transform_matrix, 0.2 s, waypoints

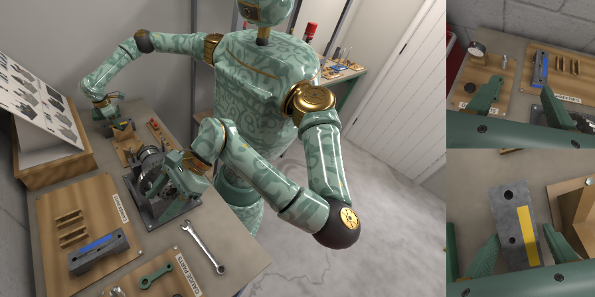R 476 -424 851, -25 0 -97, 0 100 0, 64. L 519 219 1066, 71 0 -71, 1 -100 0, 61. Base. Camera 588 489 1501, -48 -55 -68, -81 57 11
right matrix: -0.968 0.000 -0.250 0.476 -0.001 1.000 0.004 -0.424 0.250 0.004 -0.968 0.851; gripper: 0.064
left matrix: 0.707 0.011 0.707 0.519 0.010 -1.000 0.005 0.219 0.707 0.004 -0.707 1.066; gripper: 0.061
base: 0.000 0.000 0.000

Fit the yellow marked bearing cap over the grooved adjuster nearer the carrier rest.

right matrix: -0.968 0.000 -0.250 0.477 -0.001 1.000 0.004 -0.425 0.250 0.004 -0.968 0.850
left matrix: 0.707 0.011 0.707 0.519 0.011 -1.000 0.005 0.219 0.707 0.004 -0.707 1.066
